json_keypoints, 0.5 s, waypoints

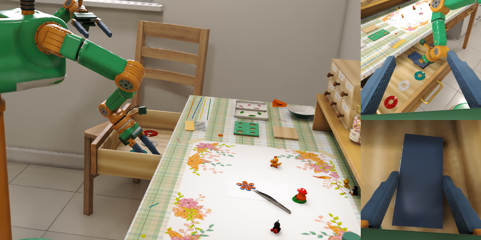R 348 -283 19, 44 -55 -71, -77 -64 2, 67. L 331 86 374, -2 -95 -31, -100 1 2, 80. Camera -450 -1423 643, 58 74 -33, 80 -60 6
{"right": {"points": [294.5, -216.2, 103.7, 381.1, -254.6, 18.2, 314.1, -310.5, 19.9]}, "left": {"points": [333.3, 199.7, 411.9, 281.4, 86.4, 375.1, 381.3, 85.3, 373.3]}}

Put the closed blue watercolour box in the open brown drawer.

{"right": {"points": [294.6, -216.1, 101.0, 376.6, -258.1, 15.2, 318.4, -306.6, 16.8]}, "left": {"points": [332.6, 200.0, 412.2, 280.7, 86.7, 375.2, 380.7, 85.6, 373.5]}}
